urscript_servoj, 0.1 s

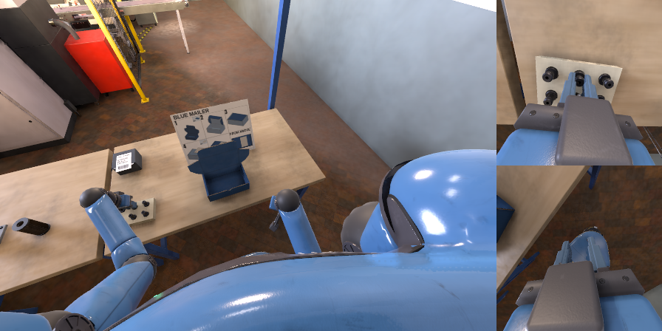R joints -5 -26 138 -9 -100 36, 306 -231 114, 21 -14 -97, -56 -83 0, 34. L joints 28 17 83 7 -88 -32, 544 429 58, 24 -2 -97, -7 -100 0, 17. Torso joints 725. Base. Head -17 56. Camera 98 -21 839, 53 -16 -83, -29 -96 0
servoj([-0.0821, -0.4611, 2.4104, -0.1566, -1.7492, 0.6357]) # right
rq_move(163) # right
servoj([0.4862, 0.3034, 1.4481, 0.1281, -1.5391, -0.5506]) # left
rq_move(209) # left
set_torso([0.725])
set_base([0.000, 0.000, 0.0000])
set_head([-0.2989, 0.9781])

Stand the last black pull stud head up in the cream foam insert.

servoj([0.4863, 0.3022, 1.4355, 0.1282, -1.5234, -0.5528]) # left
rq_move(255) # left
set_base([0.000, 0.000, -0.0002])
set_head([-0.2963, 0.9781])
